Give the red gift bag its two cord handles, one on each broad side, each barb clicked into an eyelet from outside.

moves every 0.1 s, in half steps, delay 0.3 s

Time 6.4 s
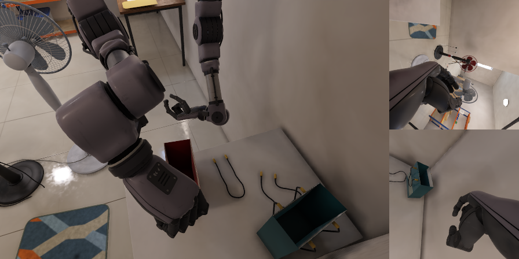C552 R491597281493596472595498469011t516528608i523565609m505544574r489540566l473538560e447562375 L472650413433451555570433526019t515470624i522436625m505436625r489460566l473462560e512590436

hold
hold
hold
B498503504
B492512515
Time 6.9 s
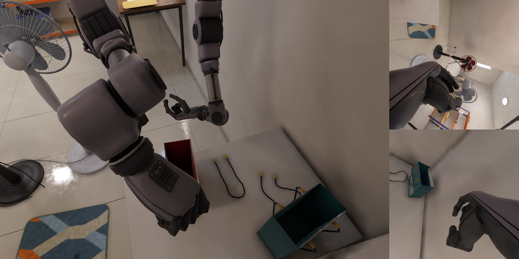C552 R491597281493596472595498469011t516528608i523565609m505544574r489540566l473538560e447561375 L472650413432452556570433526019t515470624i522436625m505436625r489460566l473462560e512590436

B485524530
B477536544
L505502506 B472544553
R500502503 B468548560
B466550563
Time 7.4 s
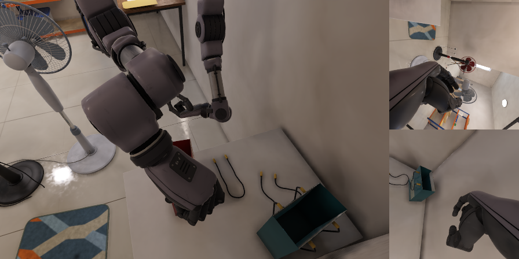C552 R506597289495596472597498474011t516528608i523565609m505544574r489540566l473538560e461561383 L480650420429452552568433530019t515470624i522436625m505436625r489460566l473462560e520590449

B466550562
B470545556
B475537547
B482528535
B489517521
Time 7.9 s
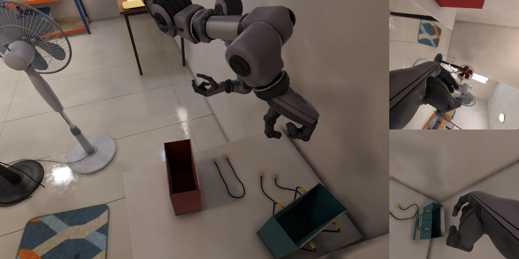C552 R561597332501596472600498497011t516528608i523565609m505544574r489540566l473538560e495561412 L506650453419452534559433545019t515470624i522436625m505436625r489460566l473462560e538590490

hold
hold
hold
hold
hold
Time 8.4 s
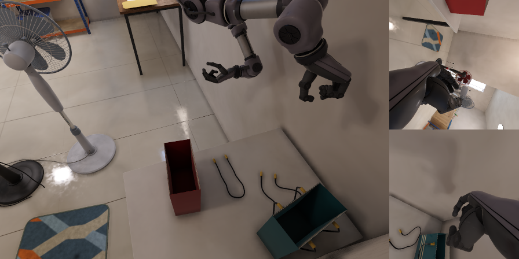C552 R579597352504596472600498506011t516528608i523565609m505544574r489540566l473538560e504561422 L513650468417452526555433550019t515470624i522436625m505436625r489460566l473462560e541590503

hold
hold
R500502500 L500502500e500502500
R500508500 L500508500e500508500
R500514500e500514500 L500514500e500514500
R500520500e500520500 L500520500e499520501
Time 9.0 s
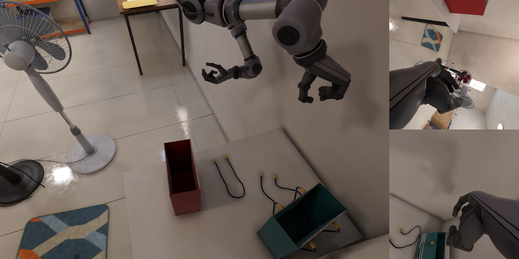C552 R579597351504596472600498506011t516528608i523565609m505544574r489540566l473538560e504562422 L513651467417452527555433550019t515470624i522436625m505436625r489460566l473462560e541590503

R500526500e500528500 L500526500e499528501
R500532500e500534500 L500534500e499534501
R500538500e500538500 L500538500e501538499
R500544500e500540500 L500544500e510534488
R500550500e499544501 L500552500e534522460
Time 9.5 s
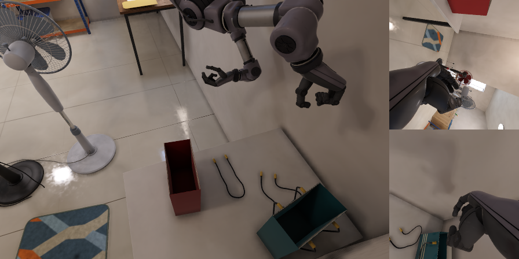C552 R579603351504596472600498506011t516528608i523565609m505544574r489540566l473538560e504568422 L513657467417452527555433550019t515470624i522436625m505436625r489460566l473462560e541596503

R500548500e499544501 L500550500e532522461
R500546500e500544500 L503546497e515534483
R499544501e500544500 L500546500e501542499
R500544500e500542500 L500546500e501542499
R501542499e500542500 L500544500e499544501
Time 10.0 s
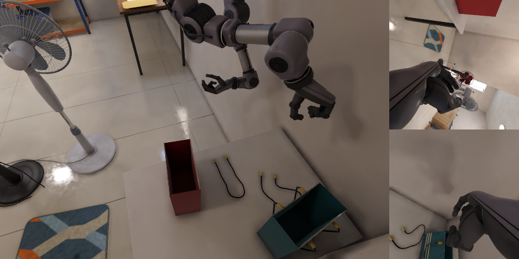C552 R579617351504596472600498506011t516528608i523565609m505544574r489540566l473538560e504580422 L513671467417451527555433550019t515470624i522436625m505436625r489460566l473462560e547605497

R500542500e500542500 L500544500e497544503
R499544501e500544500 L499544501e497544503
R500544500e500542500 L500544500e500542500
R500544500e500544500 L501544499e501542499
R500542500e500542500 L501544499e503540497
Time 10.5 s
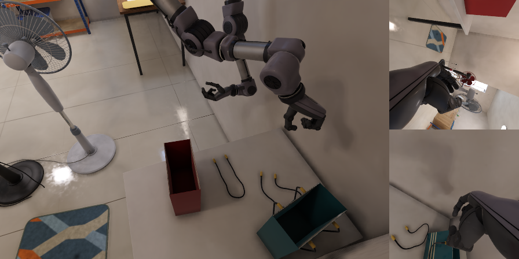C552 R579629351504596472600498506011t516528608i523565609m505544574r489540566l473538560e504592422 L513683467417452527555433550019t515470624i522436625m505436625r489460566l473462560e547617497

R500546500e500544500 L500546500e503542497
R500542500e500544500 L500544500e494546505
R500542500e500542500 L500544500e497544503
R500546500e500544500 L500546500e503540497
R500544500e500544500 L501544499e499544501
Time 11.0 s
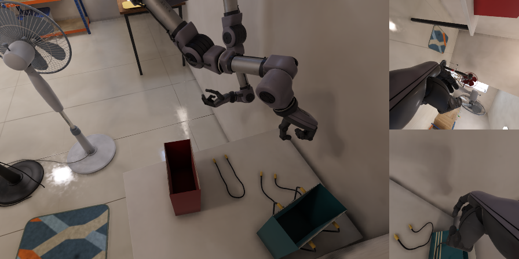C552 R579640351504596472600498506011t516528608i523565609m505544574r489540566l473538560e504604422 L513694467417452527555433550019t515470624i522436625m505436625r489460566l473462560e547629497

R500544500e500544500 L500544500e499544501
R500544500e500542500 L499544501e496546504
R500544500e500542500 L500544500e500542500
R500544500e500544500 L500546500e503542497
R500546500e500544500 L501546499e504540496
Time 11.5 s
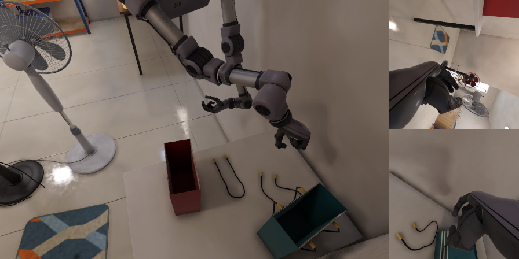C552 R579654351504596472600498506011t516528608i523565609m505544574r489540566l473538560e504616422 L513707467417452527555433550019t515470624i522436625m505436625r489460566l473462560e547641497

R500546500e500544500 L500546500e501542499
R500544500e500544500 L500546500e499544501
R500542500e500544500 L500544500e496546504
R500544500e500544500 L500544500e494548505
R500544500e500542500 L499544499e501542499
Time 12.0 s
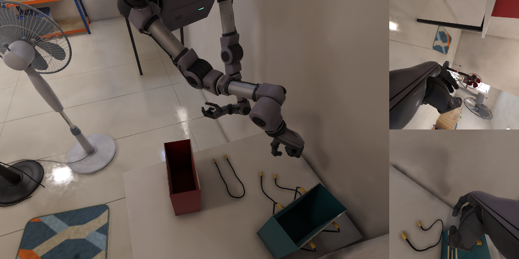C552 R579666351504596472600498506011t516528608i523565609m505544574r489540566l473538560e504628422 L513720467417452527555433550019t515470624i522436625m505436625r489460566l473462560e547653496

R500542500e500542500 L499542499e499544501
R500542500e500542500 L501544499e499542501
R500544500e500544500 L500544500e499544501
R500546500e500544500 L500546500e501542499
R500544500e500544500 L500544500e499544501
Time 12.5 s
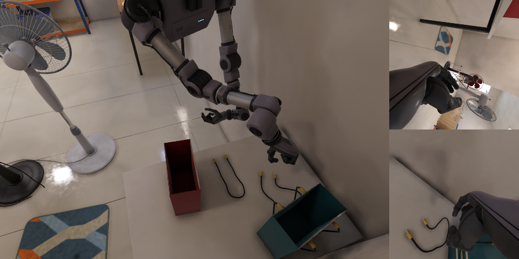C552 R579676351504596472600498506011t516528608i523565609m505544574r489540566l473538560e504640422 L513730467417452527555433550019t515470624i522436625m505436625r489460566l473462560e546665497

R500542500e500542500 L500544500e500542500
R500544500e500544500 L500544500e499544501
R500540500e500542500 L500540500e493548510
R500536500e500540500 L500536500e476554528
R499530501e501540501 L500530500e463562543
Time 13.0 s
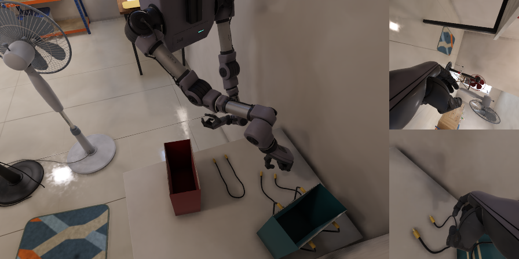C552 R579690351504596472600498506011t516528608i523565609m505544574r489540566l473538560e504652422 L513743467417452527555433550019t515470624i522436625m505436625r489460566l473462560e546678497

R499522501e501530501 L499522501e476544528
R500518500e500518500 L499516501e496522507
R503510497e500508500 L501510499e503508497
hold
hold
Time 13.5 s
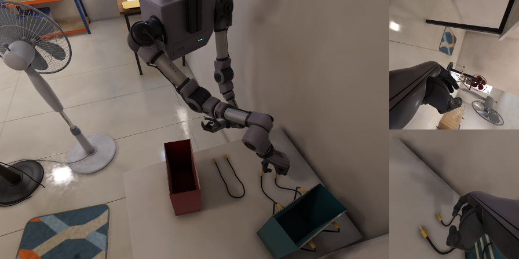C552 R579696351504596472600498506011t516528608i523565609m505544574r489540566l473538560e504661422 L513750467417452527555433550019t515470624i522436625m505436625r489460566l473462560e541690503

hold
hold
hold
R508510500507508499500
R517520501514518498500
R521522499517524498500
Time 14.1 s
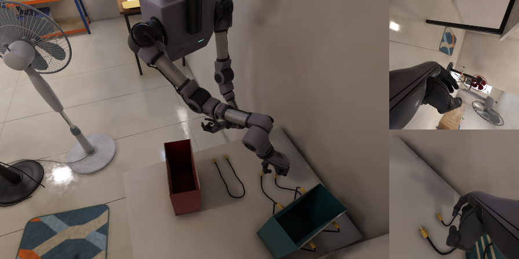C552 R579696351504596472600498506011t516528608i523565609m505544574r489540566l473538560e504661422 L513750467417452527555433550019t515470624i522436625m505436625r489460566l473462560e541690503

R518520499520530498500
R514516500521532496500
R511512500520532495500
R510512499519530496500
R507512499516528496500
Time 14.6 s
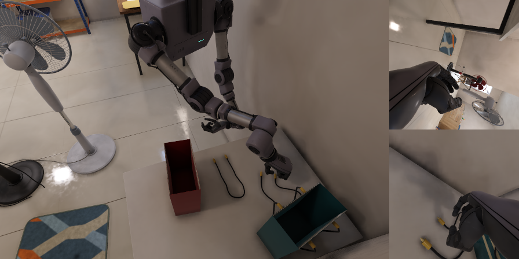C552 R584702351501599488598496482011t516528608i523565609m505544574r489540566l473538560e506657420 L513750467417452527555433550019t515470624i522436625m505436625r489460566l473462560e541690503

R506510497513524496500
R504510499511518498500
R504512499509514497500
R501514499504510499500
R500510500503506500500
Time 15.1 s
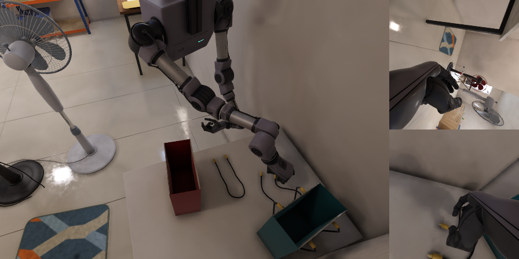C552 R586704352503600501592497460011t516528608i523565609m505544574r489540566l473538560e508654418 L513750467417452527555433550019t515470624i522436625m505436625r489460566l473462560e541690503

hold
hold
hold
hold
R500502500
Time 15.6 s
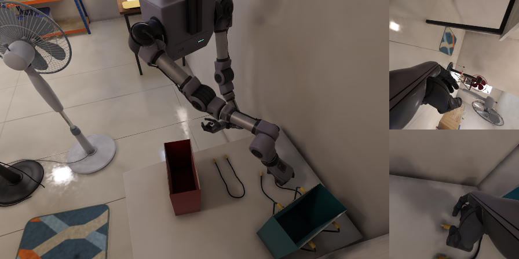C552 R586707352504600505589498454011t516528608i523565609m505544574r489540566l473538560e508654418 L513750467417452527555433550019t515470624i522436625m505436625r489460566l473462560e541690503

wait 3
R499502499
R499506499
R499508499
R500508500499500499500
R499510501
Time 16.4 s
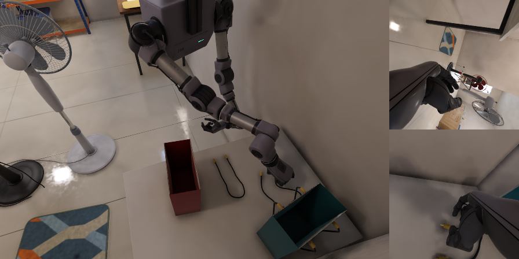C552 R586707351504600505589498454011t516528608i523565609m505544574r489540566l473538560e508654418 L513750467417452527555433550019t515470624i522436625m505436625r489460566l473462560e541690503

R499510501
R497510500
R499510499
R499510499
R500510500
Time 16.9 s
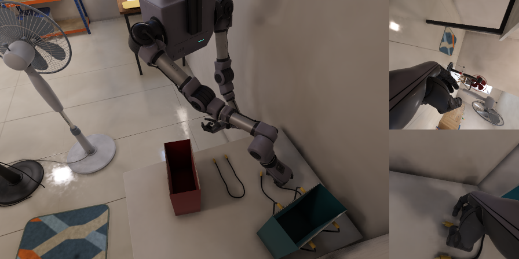C552 R586710351505600504589497454011t516528608i523565609m505544574r489540566l473538560e507655418 L513750467417452527555433550019t515470624i522436625m505436625r489460566l473462560e541690503

R500510500
R500510500
R500508500
R500508500
R500508500
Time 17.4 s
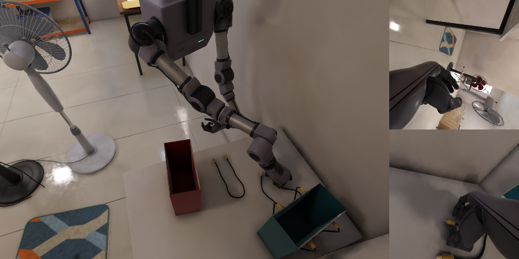C552 R585713351505600504589498454011t516528608i523565609m505544574r489540566l473538560e507654417 L513750467417452527555433550019t515470624i522436625m505436625r489460566l473462560e541690503

R500500500t500500501
hold
hold
hold
hold
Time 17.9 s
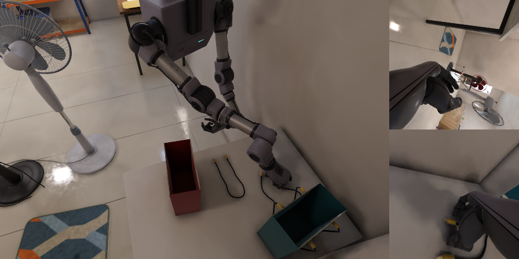C552 R585713351505600504589498454011t516528608i523565609m505544574r489540566l473538560e507654417 L513750467417452527555433550019t515470624i522436625m505436625r489460566l473462560e541690503

Rt499500501
Rt500501500i500499500
R497500503t500504500i500496500
R497500506i500495500
Rt500504500i500495500
Ri500495500
R500498500t500502500i500495500
Rt500502500i500495500
Rt500503500i500495500
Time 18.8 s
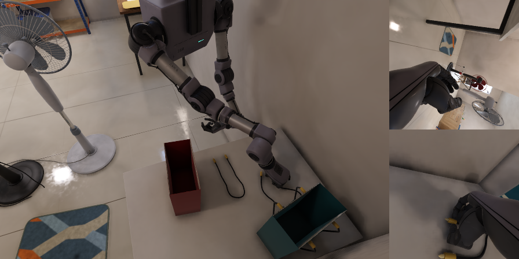C552 R585713352505600504589498454004t516533608i522559609m505544574r489540566l473538560e507655418 L513750467417452527555433550019t515470624i522436625m505436625r489460566l473462560e541690503

Rt500501499i500499499
Rt501506497i500495496m500500498r500500498l500500498
Rt501511494i499491493m500500497r500500497
Rt502512494i499489493m500500497r500500497l500500497
Rt502512495i499488493m500500497r500500497
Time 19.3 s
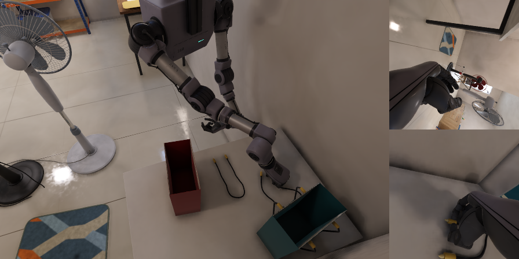C552 R585713352505600504589498454000t515535608i522555609m505544574r489540566l473538559e507656418 L513750467417452527555433550019t515470624i522436625m505436625r489460566l473462560e541690503

Rm500500497r500500497l500500498
Rm500500497r500500497l500500498
R500498500m500500497r500500497l500500498
R500476500
R500448503m500500497r500501497l500501498
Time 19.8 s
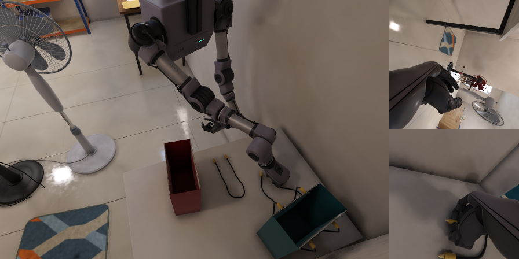C552 R585713352505600504589498454000t515536607i521554609m505544569r489540561l473538556e507656418 L513750467417452527555433550019t515470624i522436625m505436625r489460566l473462560e541690503

R501430513507500499500
R498424527516500499500i499488492m500500497l500501498
R492428541521500499500t503511495m500501498r500501499
R486436555526498498500
R481438562527496497500m500501499r500502499l500501499
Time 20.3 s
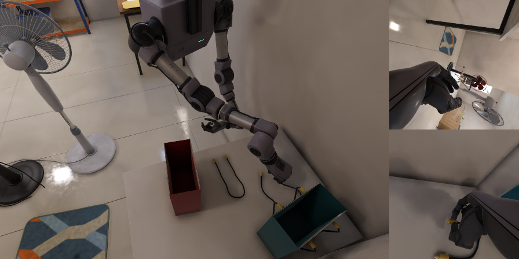C552 R585701354506600507589498454000t514536607i521554609m505544565r488541557l473539553e507657420 L513750467417452527555433550019t515470624i522436625m505436625r489460566l473462560e541690503

R475434561527494497500
R471428554524492497500
R469416546517490495500
R465408530507490493500
R464400514499490493500
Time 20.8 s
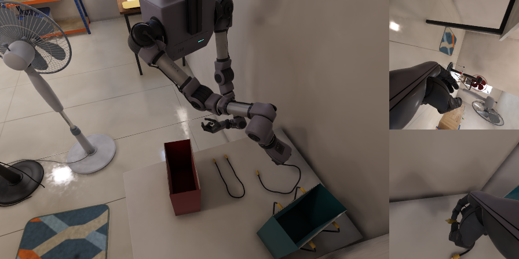C552 R580682370508595529590505456000t514536607i521554609m505545563r488543556l472540551e507660425 L513750467417452527555433550019t515470624i522436625m505436625r489460566l473462560e541690503

R466396499489492491500
R472394488483492488500
R481396477478496488500
R490402466473500489500
R510418452472502493500
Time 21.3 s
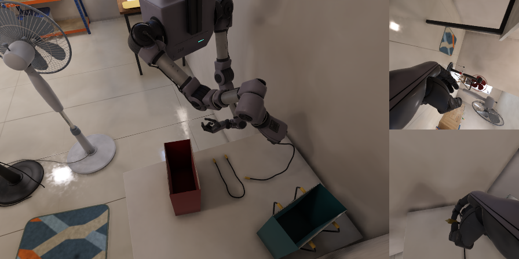C552 R571656374514595528593497464000t514536607i521554609m505545563r488543556l472540551e507658422 L513750467417452527555433550019t515470624i522436625m505436625r489460566l473462560e541690503

R529434440470506498500
R530436436469510502500
R523434440469512505500
R506422448469514505500
R489412459470512503500
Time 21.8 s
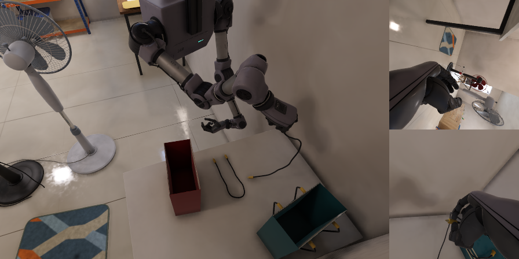C552 R573633361520598502592482465000t514536607i521554609m505545563r488543556l472540551e512644415 L513750467417452527555433550019t515470624i522436625m505436625r489460566l473462560e541690503

R476402468473512503500
R468398475474512502500
R461398482477512502500
R455400490479512501500
R448398497480514499500
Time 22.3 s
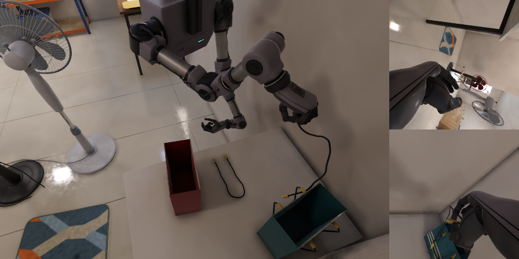C552 R571610348515596475588476460000t514537607i521554609m505545563r488543556l472540551e516629411 L513750467417451527555433550019t515470624i522436625m505436625r489460566l473462560e541690503

R445402500482514501500
R442406505483512499500t504511495i499487491
R443412510484512498500
R446422512487512498500
R447432514490510498500
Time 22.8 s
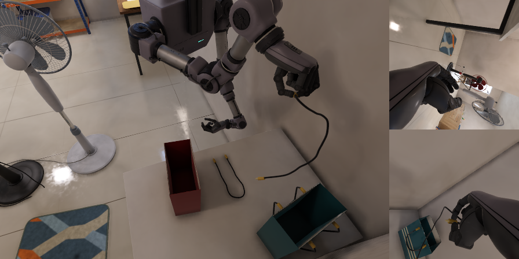C552 R557582346510589456583468455000t514537607i521554609m505545563r488543556l472540551e516616408 L513750467417452527555433550019t515470624i522436625m505436625r489460566l473462560e541690503

R453442514492508497500
R461454514493508496500
R476472509
R493490504
hold
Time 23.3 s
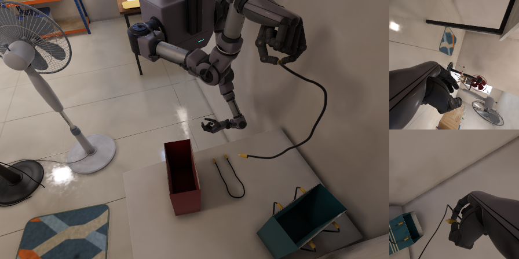C552 R542562349508583445577460451000t515536607i521554609m505545563r488543556l472540551e516607406 L513750467417452527555433550019t515470624i522436625m505436625r489460566l473462560e541690503

hold
R500500500499500501500
hold
hold
B500500496
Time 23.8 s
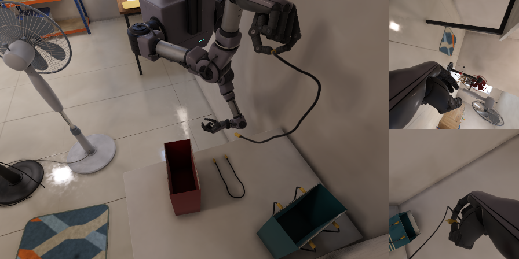C552 R541561350508583445577460450000t515536607i521554609m505545563r488543556l472540551e516606406 L513750467417452527555433550019t515470624i522436625m505436625r489460566l473462560e541690503

B499502485
B498504471
B496505456
B495506444
B495507435
